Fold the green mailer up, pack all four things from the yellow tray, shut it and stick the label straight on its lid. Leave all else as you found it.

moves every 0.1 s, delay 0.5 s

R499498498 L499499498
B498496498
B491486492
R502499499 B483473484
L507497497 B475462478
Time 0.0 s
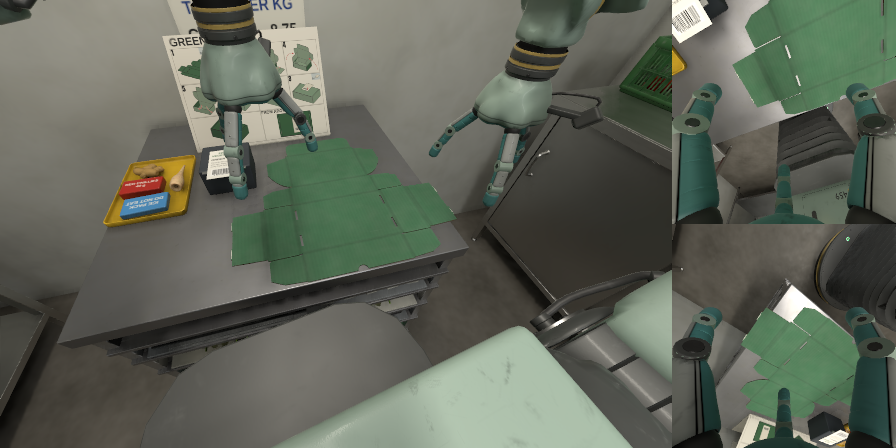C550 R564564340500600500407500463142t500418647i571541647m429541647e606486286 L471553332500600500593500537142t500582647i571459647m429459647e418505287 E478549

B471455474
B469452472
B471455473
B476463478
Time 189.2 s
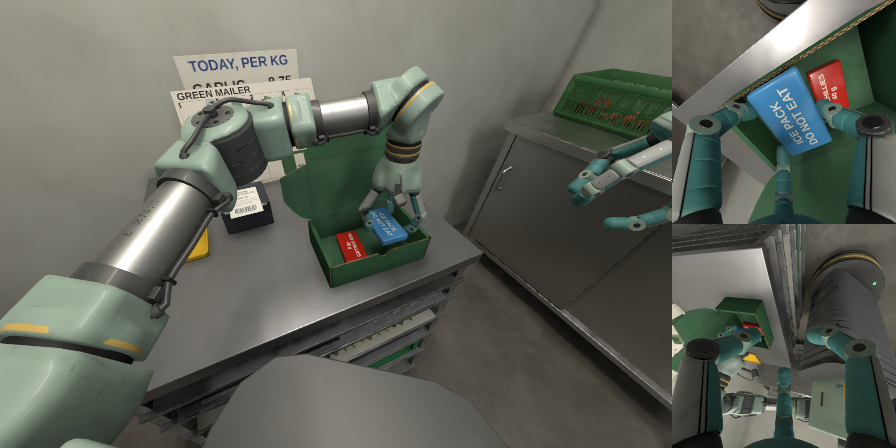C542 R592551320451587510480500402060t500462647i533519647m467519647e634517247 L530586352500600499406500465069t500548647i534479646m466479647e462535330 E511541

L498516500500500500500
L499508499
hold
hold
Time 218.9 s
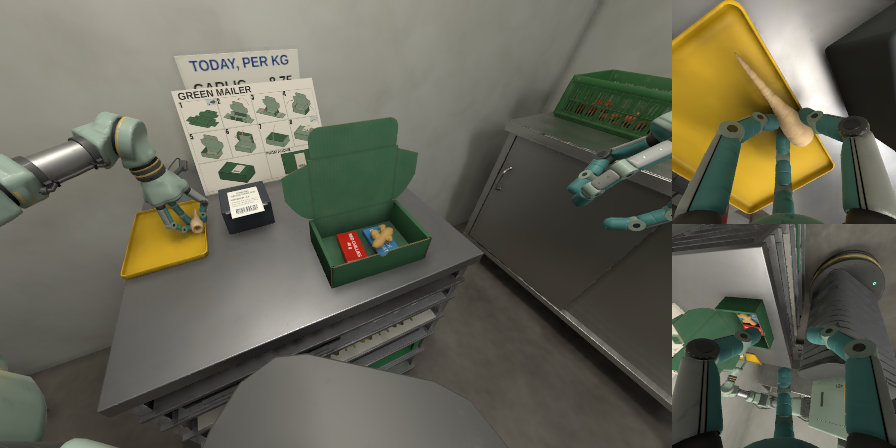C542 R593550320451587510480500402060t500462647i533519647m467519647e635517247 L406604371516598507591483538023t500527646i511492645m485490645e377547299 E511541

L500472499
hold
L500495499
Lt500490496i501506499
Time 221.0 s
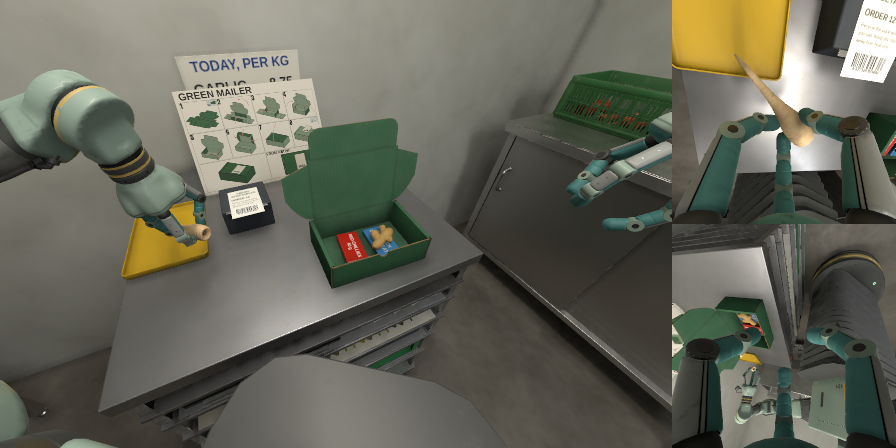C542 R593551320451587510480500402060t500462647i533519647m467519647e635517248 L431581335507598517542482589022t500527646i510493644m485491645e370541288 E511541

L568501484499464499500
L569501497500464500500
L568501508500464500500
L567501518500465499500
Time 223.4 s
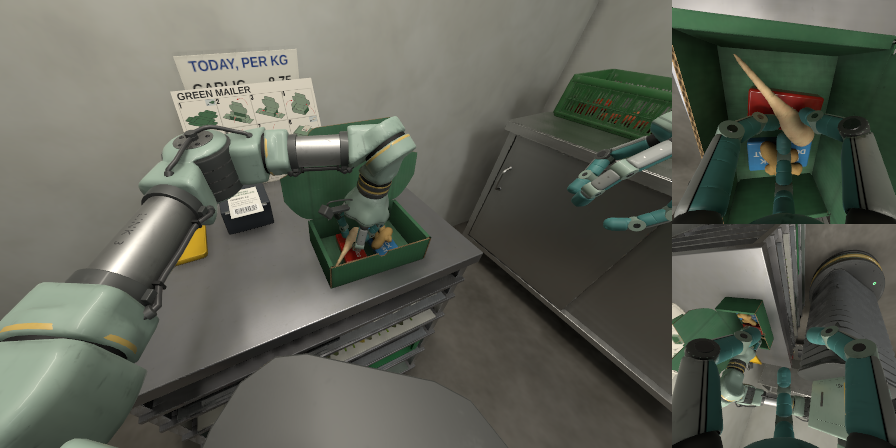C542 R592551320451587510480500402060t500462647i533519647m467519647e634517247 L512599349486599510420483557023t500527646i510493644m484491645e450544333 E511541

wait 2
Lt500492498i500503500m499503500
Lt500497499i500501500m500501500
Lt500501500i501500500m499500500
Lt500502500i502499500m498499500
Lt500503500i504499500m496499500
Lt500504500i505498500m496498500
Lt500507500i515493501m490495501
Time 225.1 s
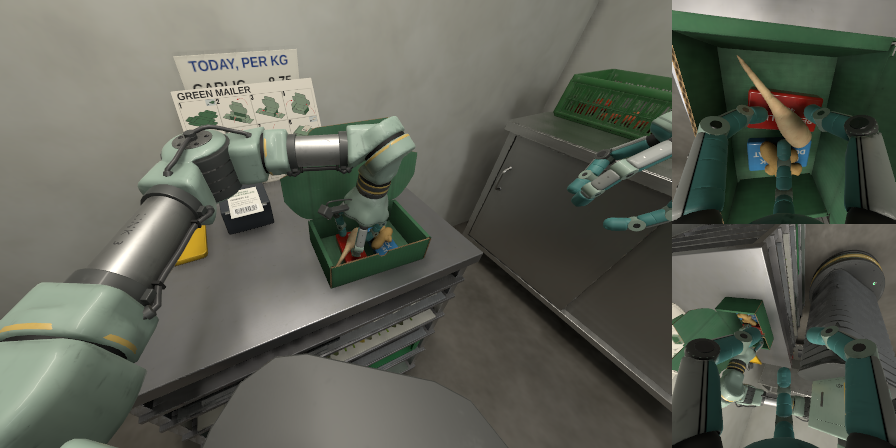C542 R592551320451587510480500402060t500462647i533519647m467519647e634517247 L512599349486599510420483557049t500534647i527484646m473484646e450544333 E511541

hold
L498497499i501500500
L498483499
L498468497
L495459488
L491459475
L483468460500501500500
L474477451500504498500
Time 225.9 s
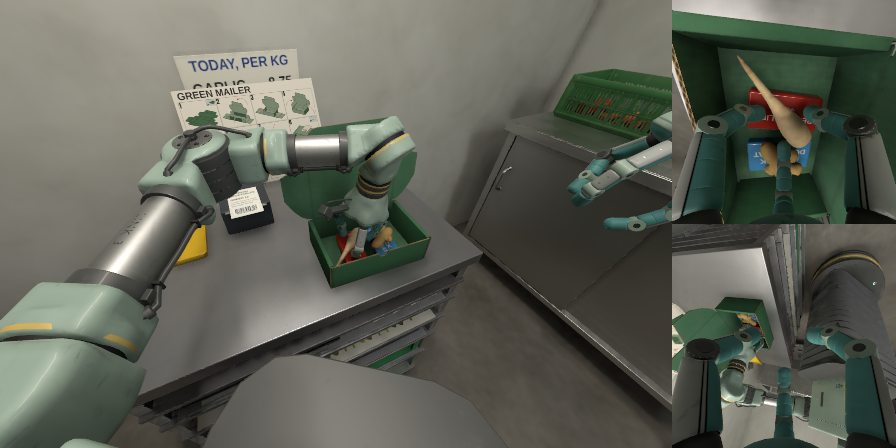C542 R592551320451587510480500402060t500462647i533519647m467519647e634517247 L511599349486599510420483557051t500534647i529484647m471483646e450544333 E511541

L462486452500513494500e454506498
L451491457500522489500
L442494463501529486500
L438494467501532484500
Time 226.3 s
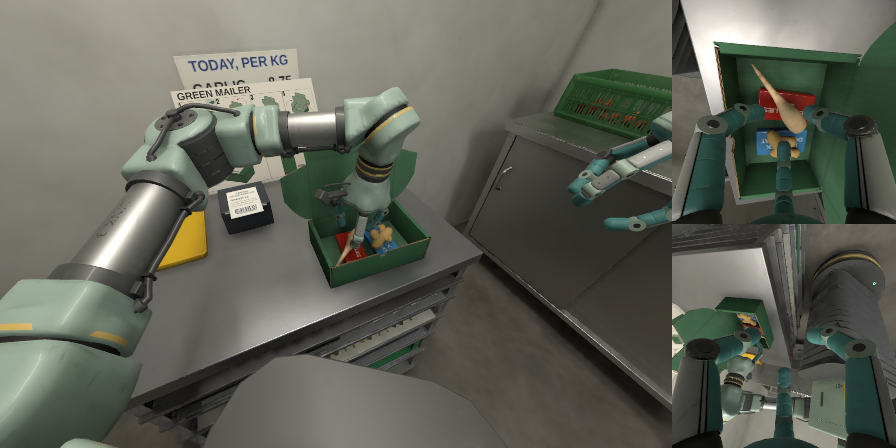C542 R592551320451587510480500402060t500462647i533519647m467519647e634517247 L510587345486599510420483557051t500534647i529484647m471483646e449536332 E511541

L437493469501533484500
L437489473501534483500
L440480480501535483500
L442470488501536482500
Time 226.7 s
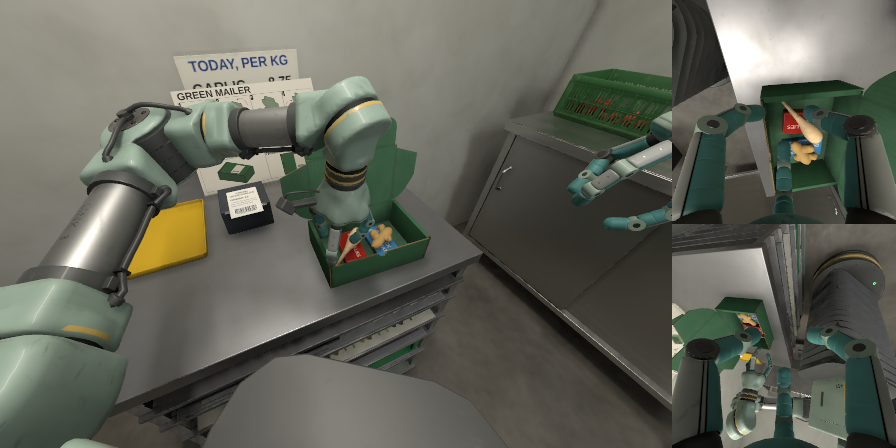C542 R592551320451587510480500402060t500462647i533519647m467519647e634517247 L498582331495599512428488569051t500534647i529484647m471483646e436536331 E511541

L449459497501536482500
L455451505501535483500
L460447511502534483500
L464448513502532484500
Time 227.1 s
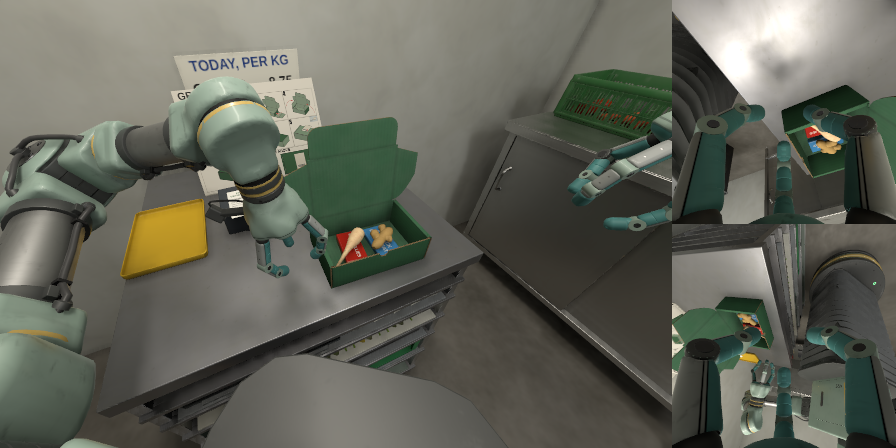C542 R593550320451587510480500402060t500462647i533519647m467519647e634517247 L480580321518598511457498590051t500534647i529484647m471483646e407543323 E511541

L475461509502524488500
L486478504
hold
hold
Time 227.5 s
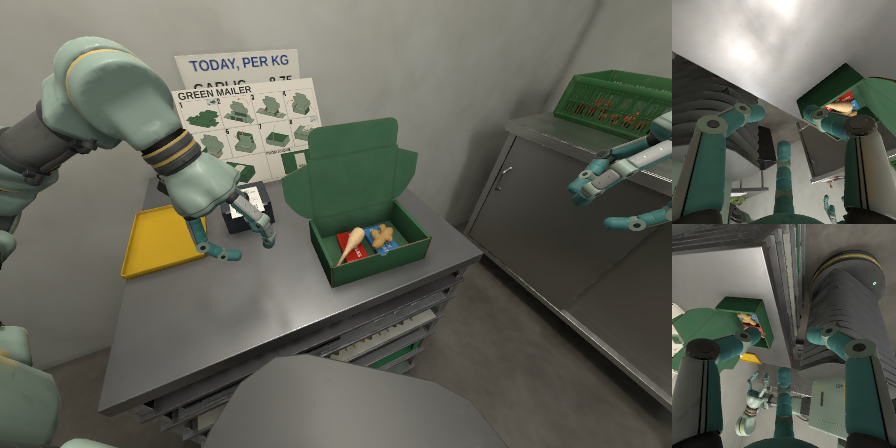C542 R593550320451587510480500402060t500462647i533519647m467519647e635517247 L465567320539592500495502600051t500534647i529484647m471483646e383546306 E511541

L499498499
hold
hold
L500499499 B501498503
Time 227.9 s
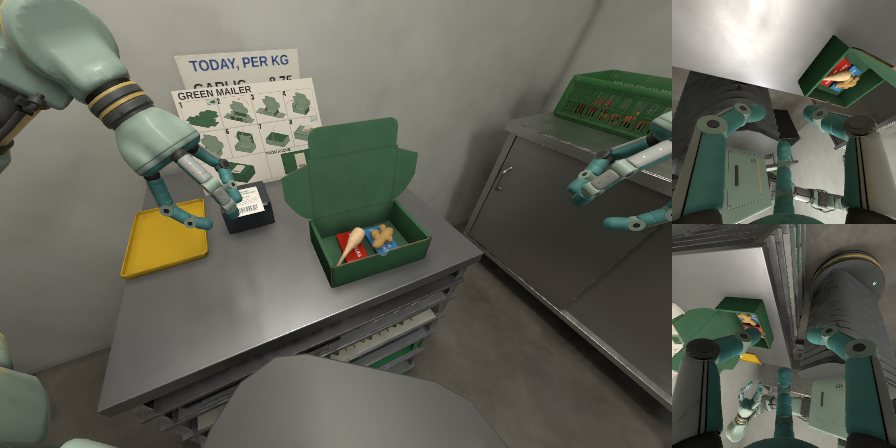C542 R593550320451587510480500402060t500462647i533519647m467519647e635517247 L457556323549587490520500598051t500534647i529484647m471483646e378544300 E511541

B504490513
B508480527
B512470540
B516461551
B519453561
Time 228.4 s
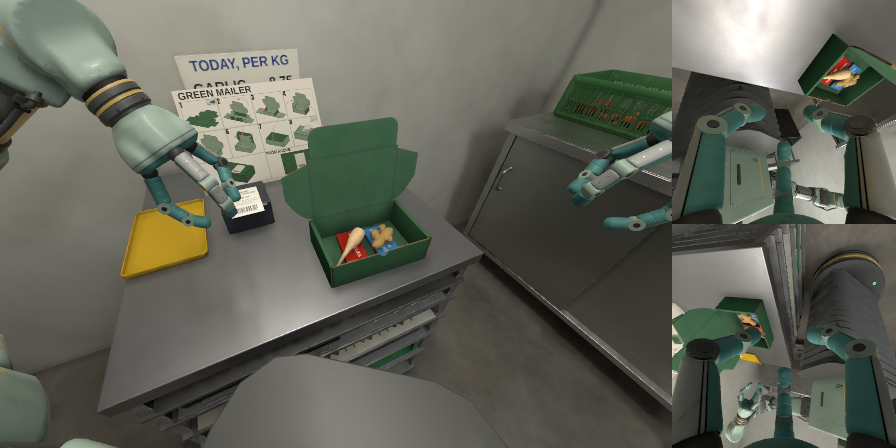C542 R593550320451587510480500402060t500462647i533519647m467519647e634517247 L457556323549587490521499598051t500534647i529484647m471483646e378543300 E511541

B522448568
B523446573
B524446574
B524446573
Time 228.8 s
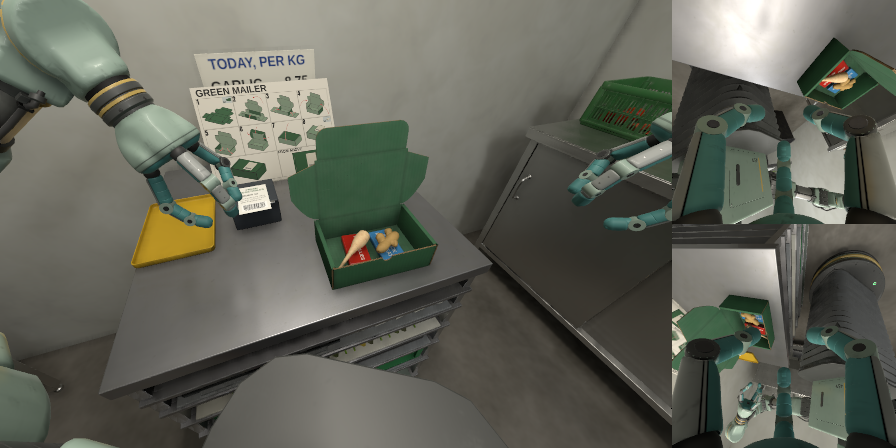C542 R593550321451587510480500402060t500462647i533519647m467519647e634517245 L457556324549586490521499598051t500534647i529484647m471483646e378543302 E511541

B523449569
B520454562
B516461552
B512469541
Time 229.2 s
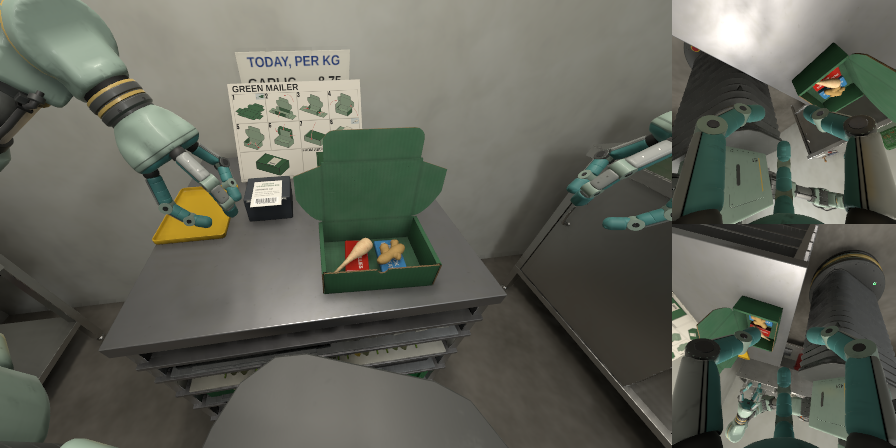C542 R593551321451587510480500402060t500462647i533519647m467519647e631517244 L457556324549587490520499598051t500534647i529484647m471483646e376543303 E511541

B508479529
B504489515
hold
hold
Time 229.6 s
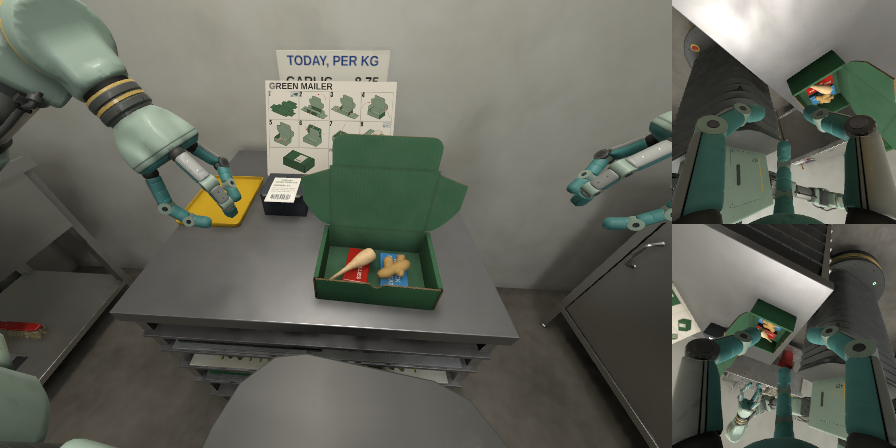C542 R592551320451586510480500402060t500462647i533519647m467519647e631517245 L457556323549587490520500598051t500534647i529484647m471483646e376543302 E511541

hold
hold
hold
hold
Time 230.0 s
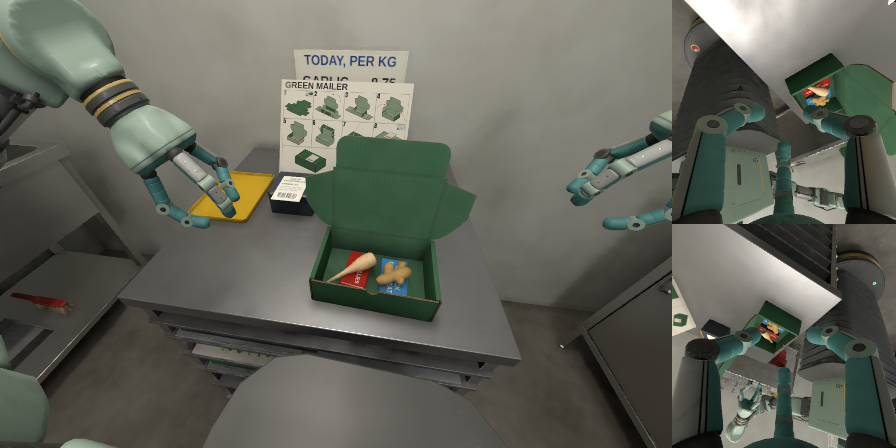C542 R592551320451587510480500402060t500462647i533519647m467519647e633517247 L456555323549587490520499598051t500534647i529484647m471483646e376543299 E511541

hold
hold
R497499501t500501500i499499500m501499500 L501499502t500499500i499500500
R486499511498500500500t500509500i492495500m508495500 L512497517498500500500t500494500i495502500m504502500
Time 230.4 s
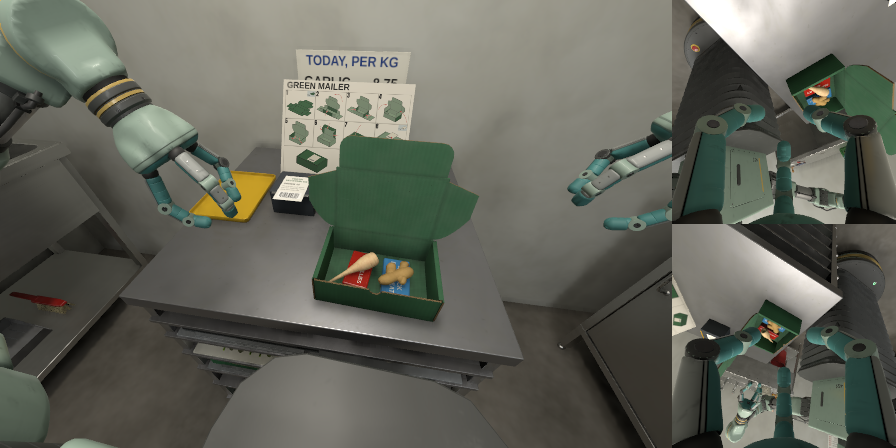C542 R593550320451587510480500402060t500462647i533519647m467519647e635517247 L457556323549587490521499598051t500534647i529484647m471483646e378543300 E511541

R474500524496500501500t500512500i490494500m510494500 L525495536497500501500
R464501534495500501500t500508498i489494497m511494497 L535494550496500501500t500494500i495503500m504502500
R459502539494501501500t500502500i497499500m502499500 L539493557495500501500m504503500
R457502539495501501500t500506499i493496498m507496498 L540492558495500501500t500493498i491505497m508505498
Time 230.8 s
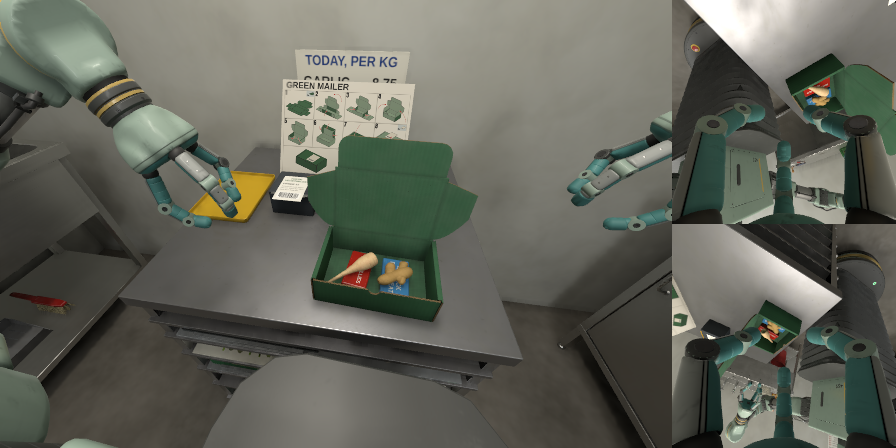C542 R593550320451587510480500402060t500462647i533519647m467519647e634517247 L457556323549587490520499598051t500534647i529484647m471483646e378543300 E511541

R457503536495501501500t500517494i481489491m519489491 L540493556495500501500t500499500i499501500m502501500
R462509527496500501500t500502499i497498499m503498499 L540497552496500501500
R468516518t500495502i506503503m495503503 L539504544497499501500m498499501
R475523509t500491504 L534514528
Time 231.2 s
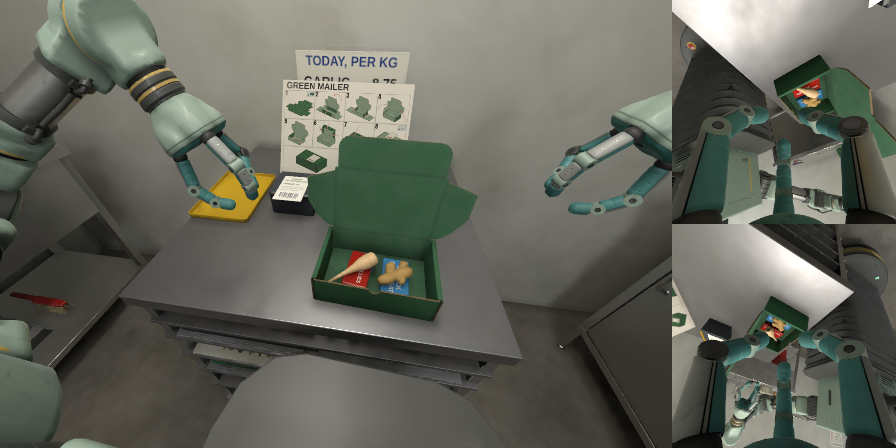C542 R585551328450587506480496402037t500472646i523513646m477513646e630515255 L464554335548587487521503598040t500527647i524486647m475485646e385542307 E511541

R479526503 L528524511
R481527500 L523531499500500500500
R482526499e499511508 L519531493
R487518499 L513523494
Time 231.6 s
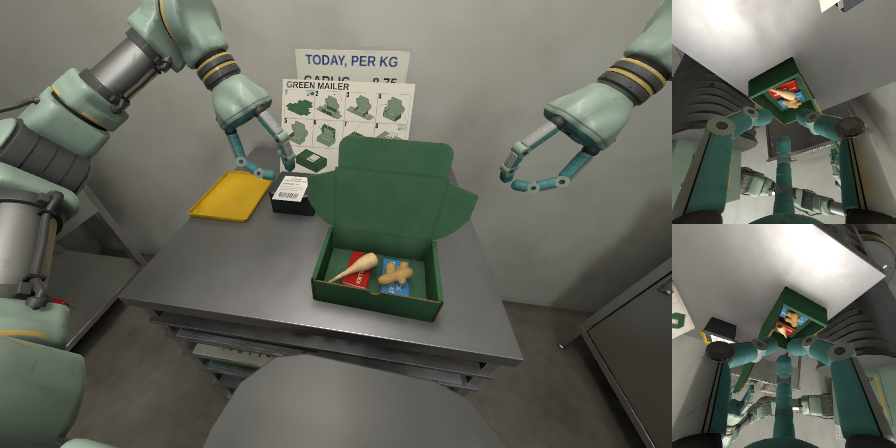C542 R572553339450586501480490403018t500480643i513508642m486508642e621513269 L477553352547586481521510597034t500525647i521488646m478487646e403536319 E511541

hold
R497503498
R499501498 L501500498
hold
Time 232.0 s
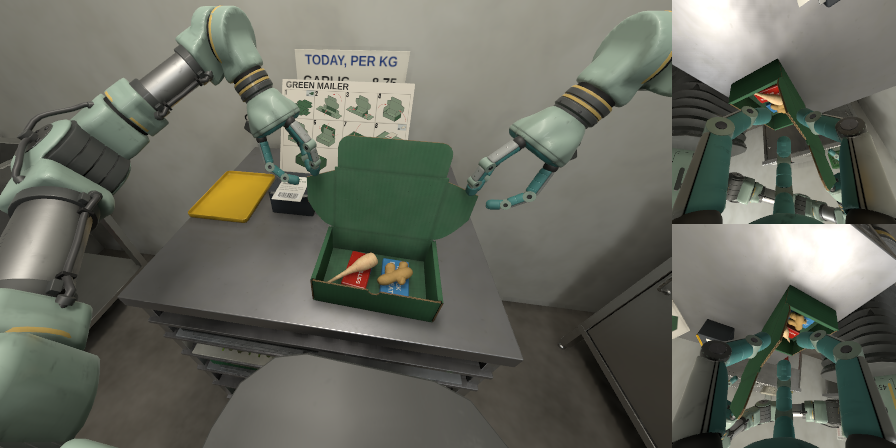C542 R565561341450586501480489403035t500474647i522513647m478513647e619517274 L486561357547586480521511597035t500525647i522487647m478487647e412538324 E511541

hold
hold
hold
hold
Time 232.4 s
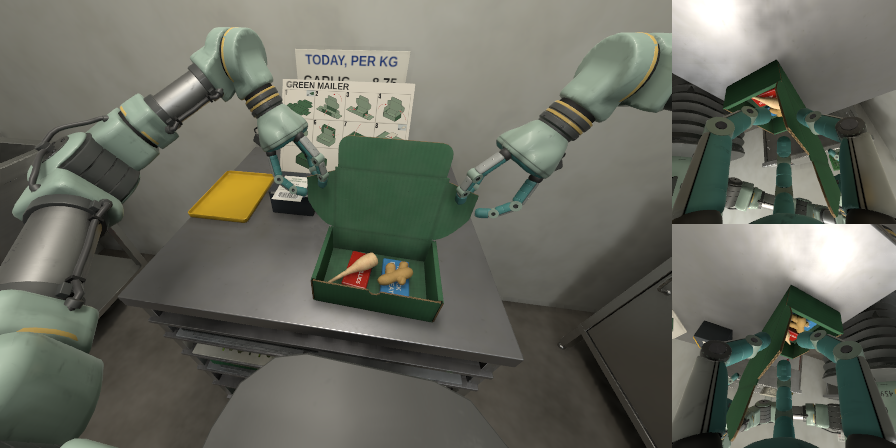C542 R562565341449586501480489403035t500474647i522513647m478513647e619518275 L489565356547586480521511597035t500525647i522487647m478487647e412543325 E511541

L500499498
hold
hold
L500499499
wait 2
R500498499500501500500t500505500i495497500m505497500 L500499499500499500500t500495500i496502500m504502500
R500498499500502500500 L500499499500498500500
Rt500505500i495497500m505497500 Lt500495500i495503500m504502500
R500499499500502500500t500505500i495497500m505497500 L500499499500498500500t500495500i495503500m504503500
R500499500500502500500t500505500i495497500m505497500 L500499499500498500500t500495500i495503500m504503500
R500499500500503500500t500505500i495497500m505497500 L500499500500498500500t500495500i495503500m504503500
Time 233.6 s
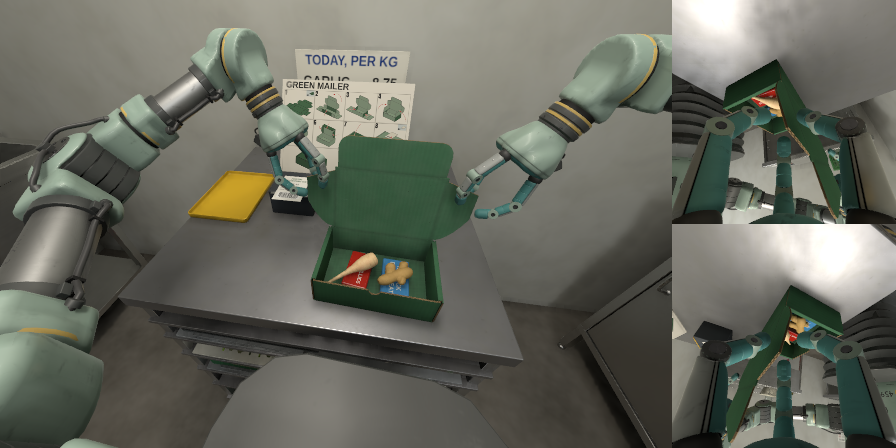C542 R562565341449586501480489403035t500474647i522513647m478513647e619518275 L489565356547586480521511597035t500525647i522487647m478487647e412543325 E511541

Rt500505500i495497500m505497500 L500499500500497501500t500495500i495503500m505502500
R500499499500502500500t500505500i495497500m505497500 Lt500495500i495503500m505502500
R500499499500502500500t500505500i494497499m505497499 L500499499500498500500t500494500i495503500m505502500
R500499499500502499500t500505500i494497499m506497499 L500499499500498500500t500494500i495503500m505503500
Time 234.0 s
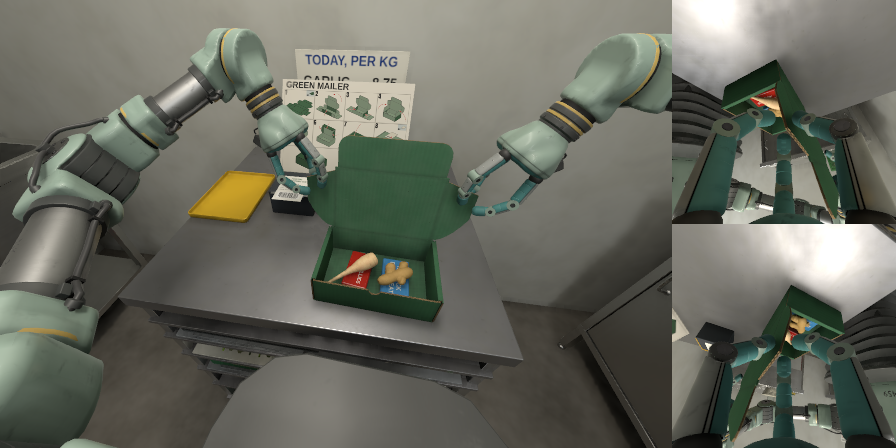C542 R562565341449586502478489403021t500481647i516509647m484509647e620518274 L489566356547586481519511598022t500518647i517490647m483490647e412543325 E511541

R500499500500503499500t500501500i495497500m505497500 L500499499500498500500t500498500i495503500m505503500
Ri499500500m505496500 L500499499500498500500t500500499i499501499m505504499
R499499500500502500500t500513493i486491490m514490490 L500499500501498500500m506504499
R499499499500503500500t500525484i473484476m527483475 L500499499501496500500t500491496i491506495m507505495
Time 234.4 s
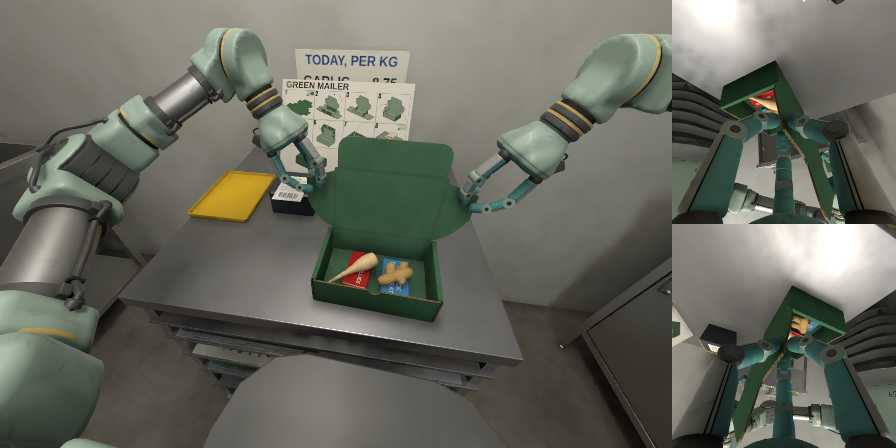C542 R563565341449586503476489404009t500487647i511506647m490506647e620518274 L489566357547586483516511598010t500513647i511494647m488493647e412543325 E511541

R498499497500510499500t500532477i465480464m535479462 L500498497501490501500t500479488i476514483m521513483
R497498493500517498500 L500498493500483502500t500469480i466520469m532520468
R496497491500523498500m533480464 L500497490500477503500t500468476i465521464m534521464
R496497489500525497500 L500497488500475503500m533521465
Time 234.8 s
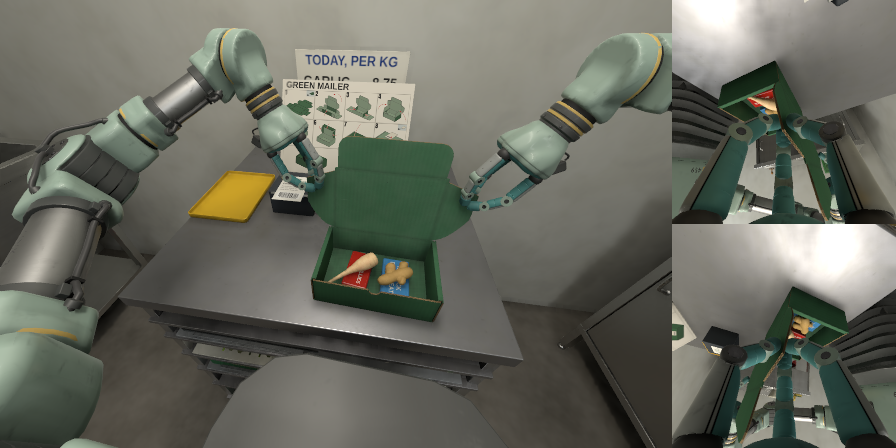C542 R563565342450587504473489404003t500488647i507504647m493505648e620518274 L489566357548586484514511598004t500512648i508495647m492495647e412544325 E511541

R495497490500526497500 L501497489501474503500t500469477
R494497490500527497500 L502497489501473502500
R493498490500527498500m532479465 L503497488501473502500
R491497490500527498500 L504497487501473502500
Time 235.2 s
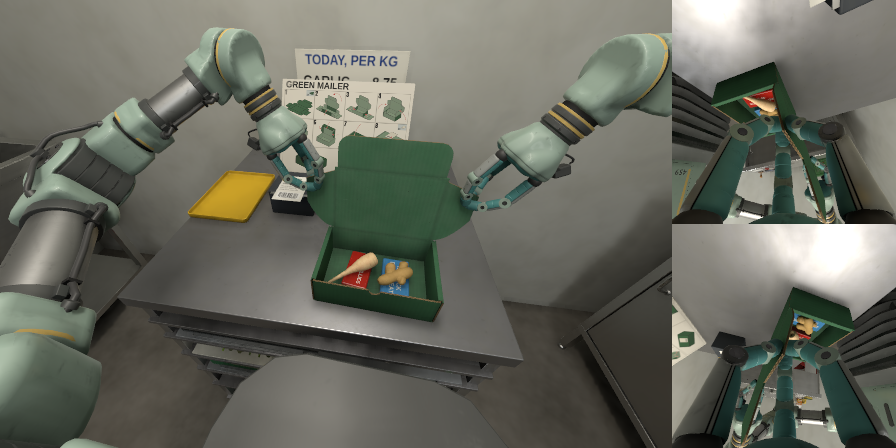C542 R562566341452587510462489408000t500491646i505503645m496504646e621518272 L489566356548587490502511599000t500509646i505496646m495495646e410544324 E511541

R489497489500527498500e493480493 L505497486500474503500
R488497489500527497500 L507497485500474503500
R486497490500527497500 L509497485501474503500m532521466
R484497491500526497500 L511497485501473503500
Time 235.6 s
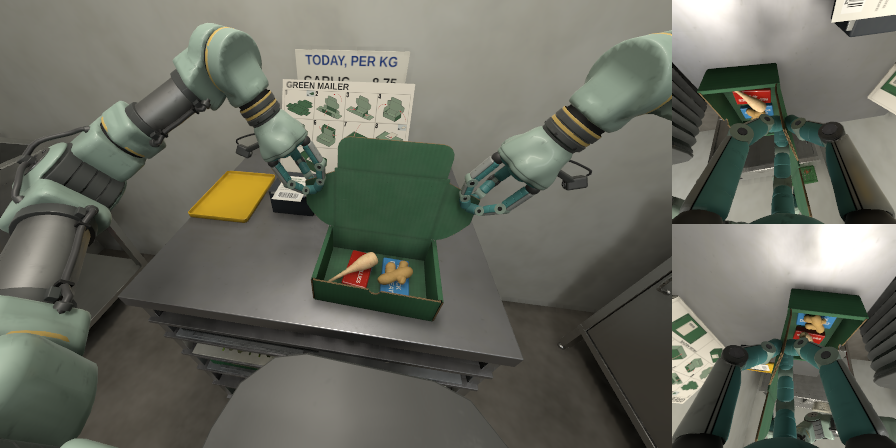C542 R561565338460589522437491423000t500491646i506502645m497505646e623515267 L489565353546589504473509596000t500509646i506497646m496495645e407546323 E511541

R482497492499526497500 L514497485501473503500
R481498494499526497500 L516497486500474503500
R480498496499527497500 L517498487500474503500
R479498497500527497500 L518498489501474503500
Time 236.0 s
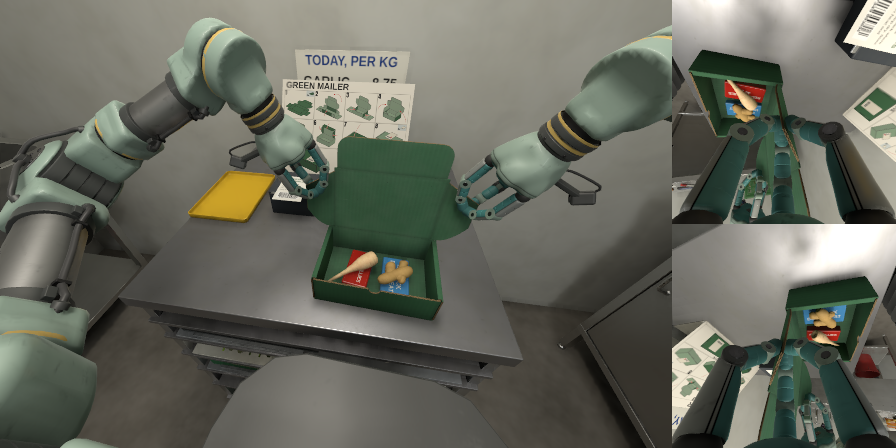C542 R559565336470590532417492445000t500491646i506502645m497504645e622509263 L490565350540590517446508584000t500509646i506497646m496495645e407545323 E511541

R479498500500526497500 L519498491501474503500
R479498502500526497500 L520498493501474503500
R480499504500526497500 L521498495501474503500
R481499505500525497500e457483519 L520499497501476503500
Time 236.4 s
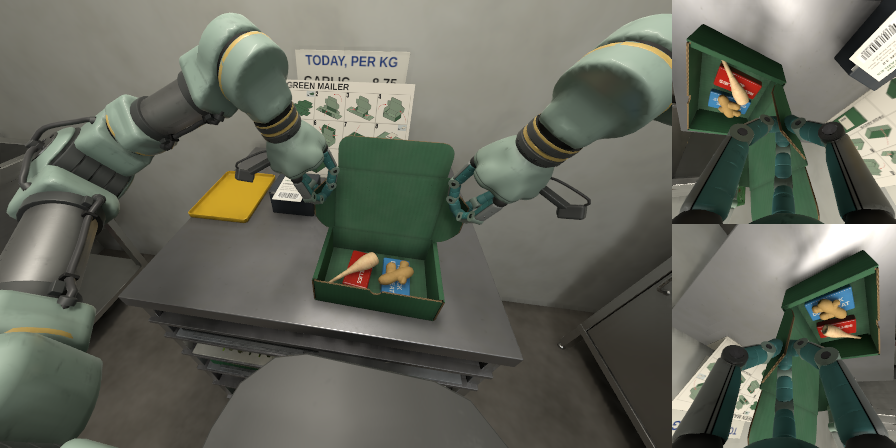C542 R554565334484591538404495471000t500491646i505503645m496503646e617501264 L494565346530591529423505564000t500509646i505496646m495496645e412541325 E511541

R486499504500518498500t500529479e467488514 L515498498501482502500
hold
hold
hold
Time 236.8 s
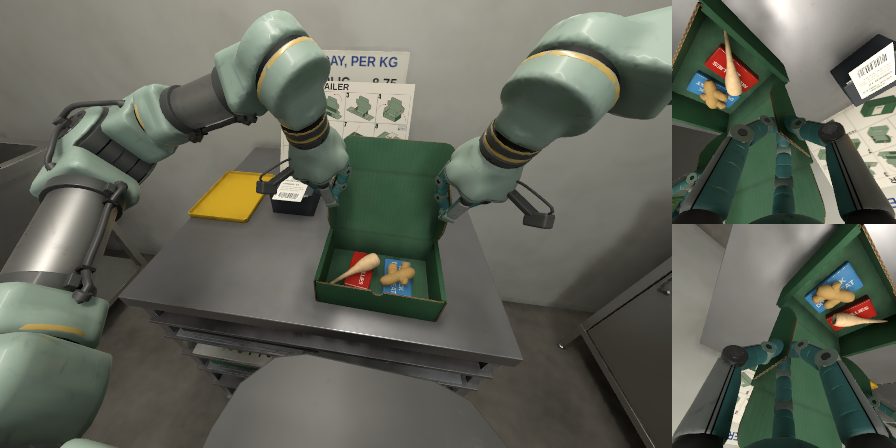C542 R548565334498591540400498501000t500491646i503505645m494502646e606494269 L499565344517591536408502539000t500509646i504496646m495497645e422535328 E511541

R497498499i470478467
hold
hold
R503498497500491501500t500516491i482487486m520489485 L496498499500509499500t500483490i481513485m520511485
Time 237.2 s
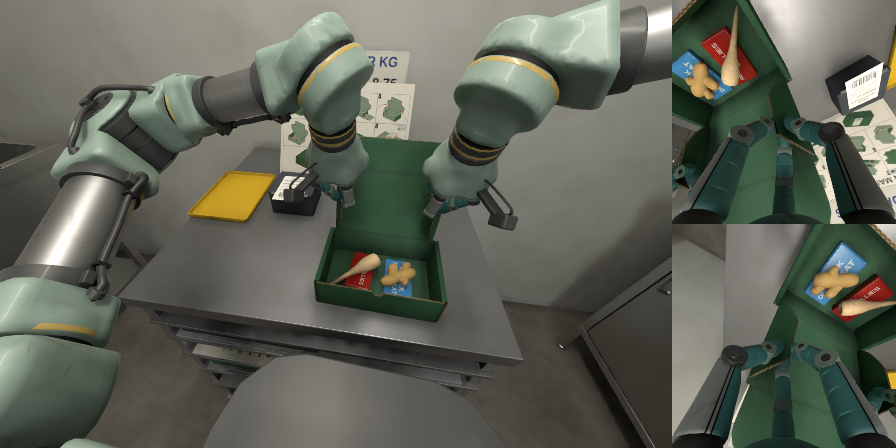C542 R545565335509591540402500521000t500491645i502506645m493502646e595489273 L503565344508591540402500520000t500509646i503495645m494497645e432531329 E511541

R509498494500483502500t500501500i499500500m501500500 L489498499499518498500t500501500i499500500m501500500
R514498493500476503500t500498500i501500500m499501500 L484498500499524497500t500502500i501500500m499499500
R516499493500474503500t500497499i502501499m498501499 L483498500499526497500t500502500i502499500m498499500
R516499495501473503500t500497499i503501499m498501499 L483498502500527497500t500502499i503499499m498499499
R516499497501474503500t500493500i509504500m493505500 L484498503500526497500t500506499i508496499m494496499
R516496497501475503500t500483500i517507501m486510500 L484496504500525497500t500516499i516493500m487492500
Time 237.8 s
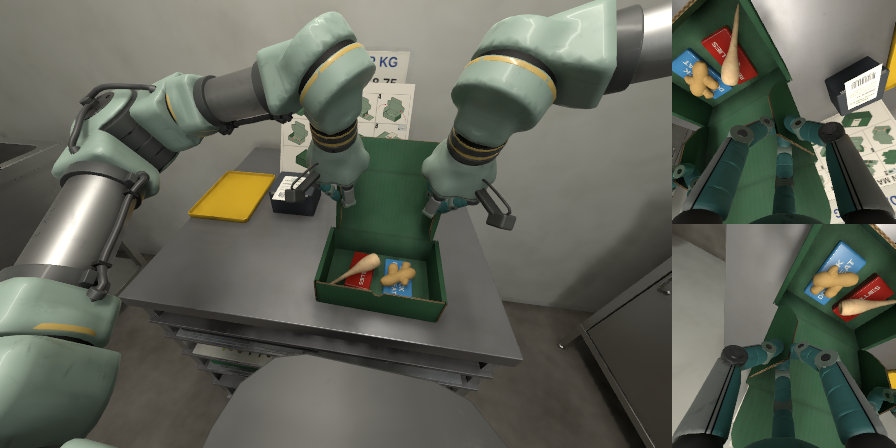C542 R545565335508591540402500520000t500491646i502506645m493502646e595489273 L503565344508591540402500521000t500509646i503494646m494497646e432530329 E511541

R516492496501477503500t500479500i517507502m486510501 L484492503500523497500t500527499i522490501m480488501
R514481492500483502500t500487500i513505501m490507500 L483482499500517498500t500521500i521490501m481488501
R513470488500489501500t500499500m495504500 L483471494500511499500t500510500
R511462484500493500500 L483462490500507499500
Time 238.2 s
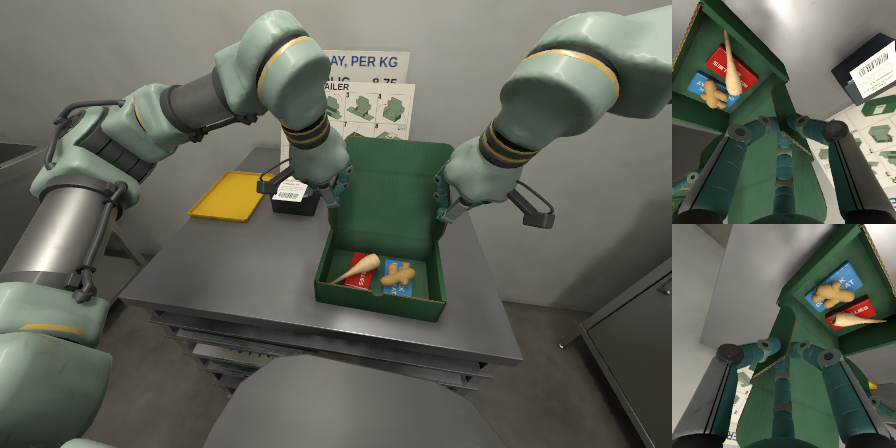C542 R549564334495591540400497493006t500486646i505507645m490503646e607494268 L498565344521591535411503546005t500513647i506493646m491496646e421536327 E511541

R510461484499496502500i502500500 L483461488498504500500i503499500
R508469491492503508500 L484472492490499499500
R506481501484512515500e500504504 L484485497481493499500
R505489509478518521500e498509514 L485497502474488498500
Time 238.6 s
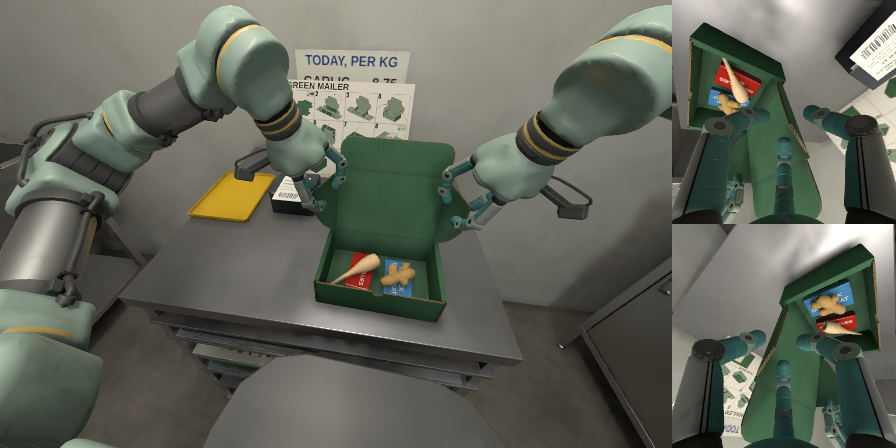C542 R554563333482591538405494468041t500467646i521514646m477513647e617501263 L493563345532591528426506567049t500537646i526484646m474485647e412539325 E511541

R503494512475521523500 L484502504471486498500
R503495512474522524500 L484503504470485498500
R503495511474522525500 L485503503470485498500
R503494510474522525500 L486504503469485498500
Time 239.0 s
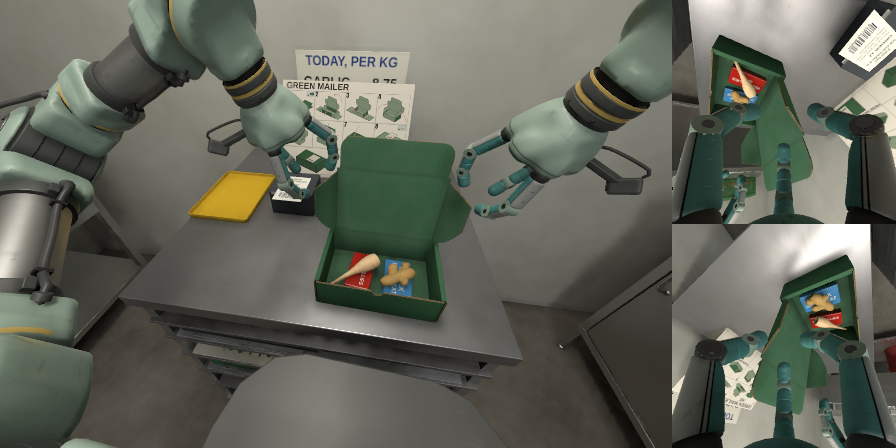C542 R558551329477591535407491463042t500470646i525515646m475514646e620499257 L488552343534591524430508571060t500538646i533481647m467481647e408533322 E511541

R503495511475522525500 L488505504469485498500
R504495511475522524500 L490506506469485498500
R504496511474522525500 L492507507470485498500
R504496511474522525500 L494508508470485498500
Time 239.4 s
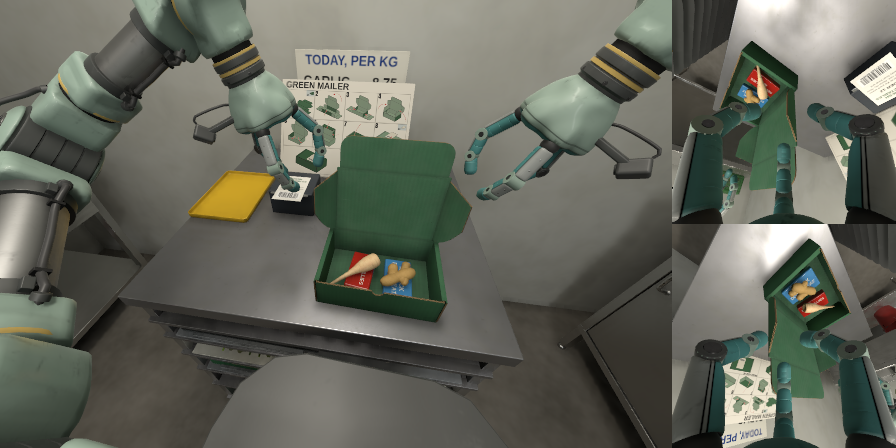C542 R558548331461590518408463489042t500470646i525515646m475514646e619502261 L483551343535594500422529555060t500538646i533481647m467481647e408534321 E511541

R503496510474522525500 L495508508470485498500
R503496510474522524500 L497509509470485498500
R503496510474522524500 L499510510470485498500
R503497509475522525500 L501511511470485498500
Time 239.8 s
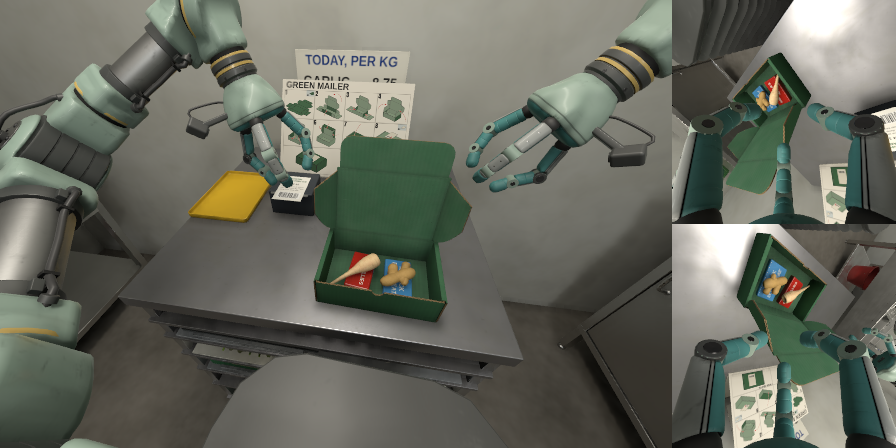C542 R559547335440580506423441525042t500470646i525515646m475514646e620509266 L479553344539589474415545528060t500538646i533481647m467481647e408537322 E511541

R503496509475522525500 L502511511470485498500
R503496509475522525500 L503511511469485498500
R502496509474522525500 L503511511469485498500
R502497509474522525500e512517491 L503511511469485498500
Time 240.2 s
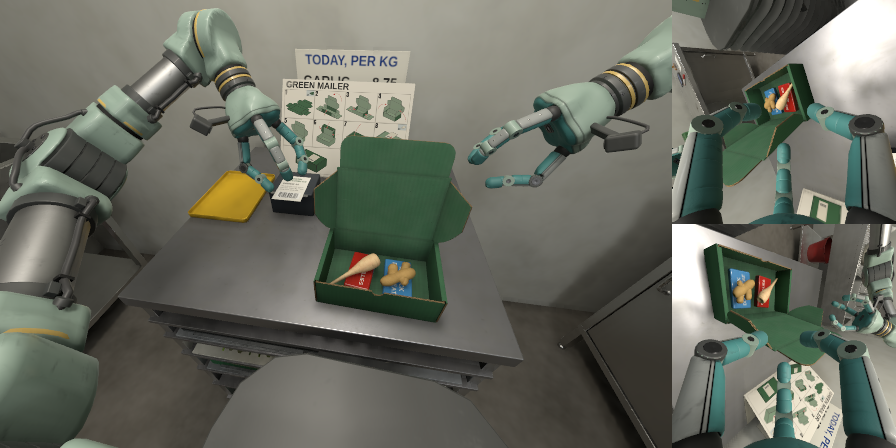C542 R559545338421562502451436559042t500470646i525515646m475514646e623517268 L478555346547575454414551497060t500538646i533481647m467481647e410541324 E511541

R502497508475521524500e512515488 L503512510470485498500
R501498505482515517500e508511492 L502512510470485498500
R500498502 L502512510470485498500
L502512510470485498500
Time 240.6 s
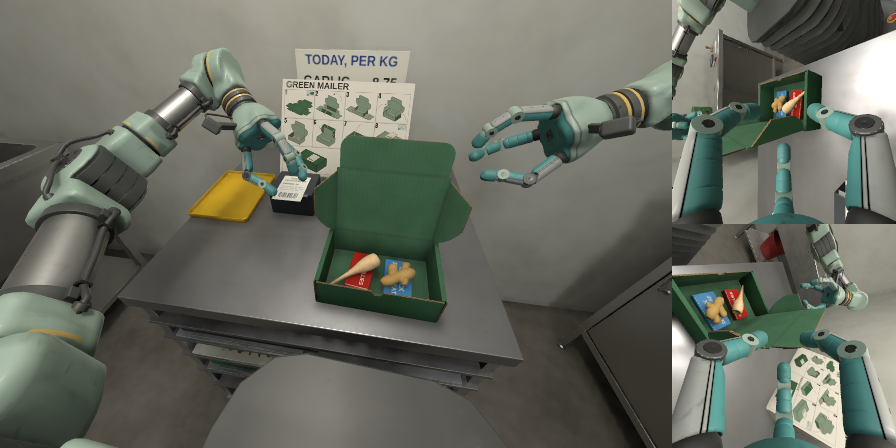C542 R560544342409540509485447584042t500470646i525515646m475514646e627524267 L478559350557556440419547466060t500538646i533481647m467481647e413548326 E511541

R499498500499501501500 L503512509469485497500
L503512509469485497500
L502510508471486498500
L501506505479490498500
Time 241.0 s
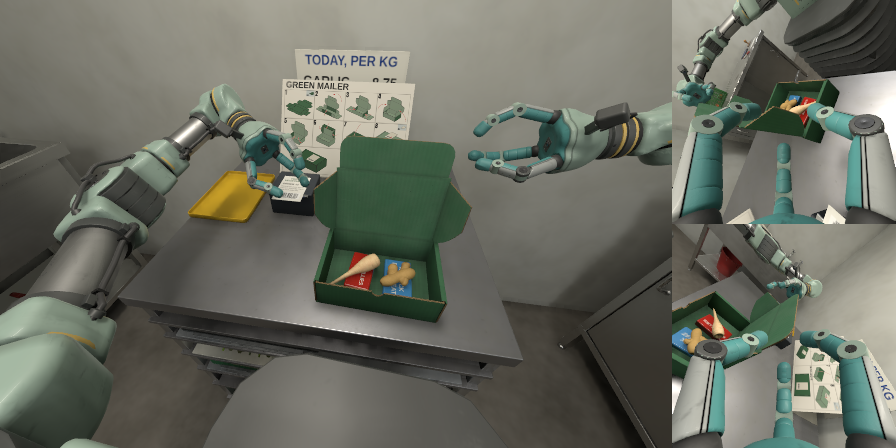C542 R560543345404519522516472595042t500470646i525515646m475514646e632529263 L480562354569533435427532439060t500538646i533481647m467481647e415558327 E511541

L500503502488494499500
R500499498
L500499499
hold
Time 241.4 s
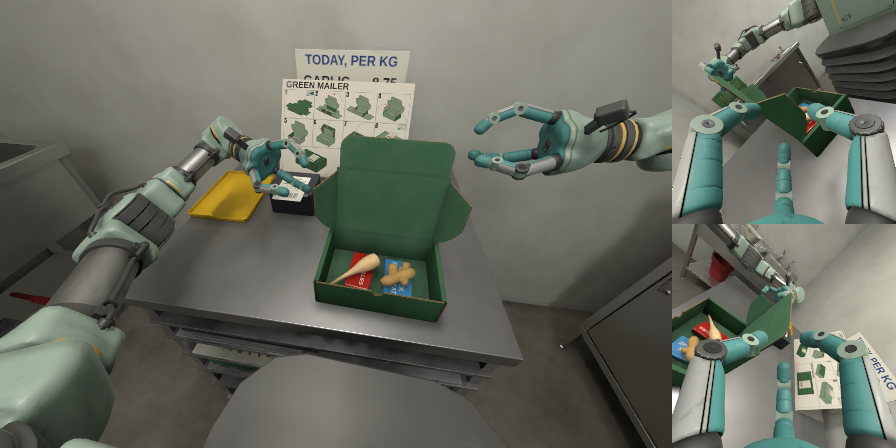C542 R561542346404517524520476595042t500470646i525515646m475514646e632530262 L481565358580510441440509421060t500538646i533481647m467481647e415570325 E511541

hold
hold
hold
R498498498 L501498497
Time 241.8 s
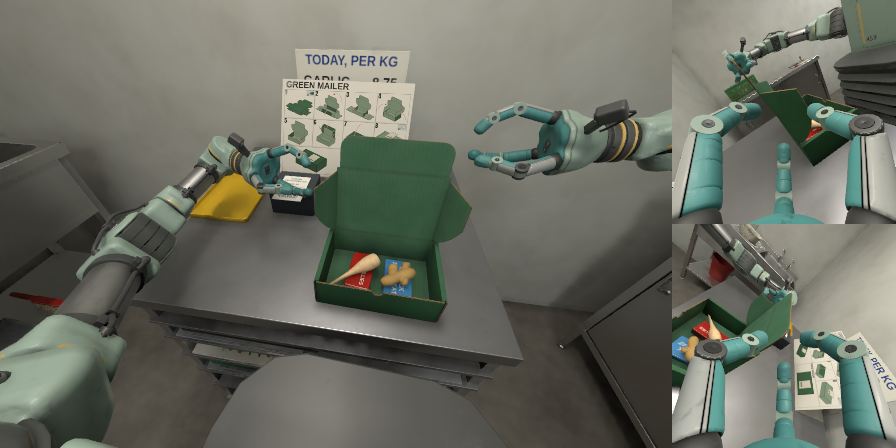C542 R561542346404517524520476595042t500470646i525515646m475514646e632530262 L482567360585498447447495415060t500538646i533481647m467481647e414576323 E511541

hold
hold
L500499497
hold
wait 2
